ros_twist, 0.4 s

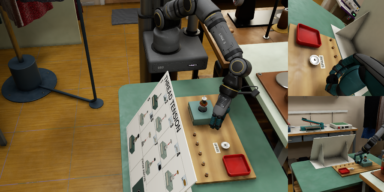R 608 99 65, -2 2 -100, 65 -76 -3, 17, tips 12 23 104, 20 52 105, 5 53 105. Base. Camera 1277 -230 840, -74 7 -67, 11 99 -2

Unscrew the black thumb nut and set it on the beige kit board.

twist: {linear: {x: 0.002, y: 0.003, z: -0.023}, angular: {x: -0.01, y: -0.02, z: -0.45}}
gripper: {position: 0.002}
thumb: {thumb_x: 0.000, thumb_y: 0.000, thumb_z: 0.000}
index: {index_x: 0.000, index_y: 0.000, index_z: 0.000}
middle: {middle_x: 0.000, middle_y: 0.000, middle_z: 0.000}
cmd_vel: {linear: {x: 0.000, y: 0.000}, angular: {z: 0.000}}
